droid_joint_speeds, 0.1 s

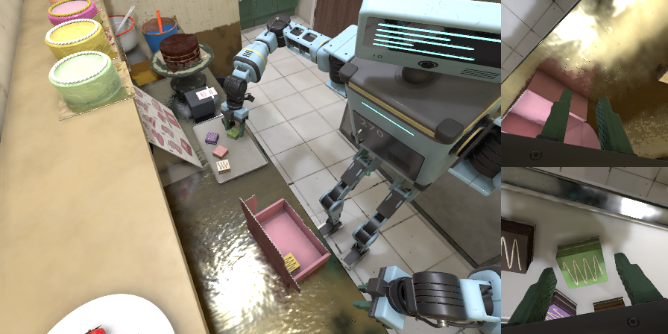R joints 99 94 -91 115 83 -62 4, 391 -491 856, 19 6 -98, -31 95 0, 68. L joints 126 64 -102 108 102 -66 -22, 508 274 970, 16 -34 -93, 90 43 0, 30. Torso joints 419. Base. Camera 773 259 1682, -31 -52 -79, -82 57 -6

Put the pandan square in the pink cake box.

[-0.06, -0.03, -0.04, -0.03, -0.05, 0.10, 0.02, 0.38, 0.00, 0.00, 0.00, 0.00, 0.00, 0.00, 0.00, 0.73, 0.000, 0.000, 0.000, 0.00]
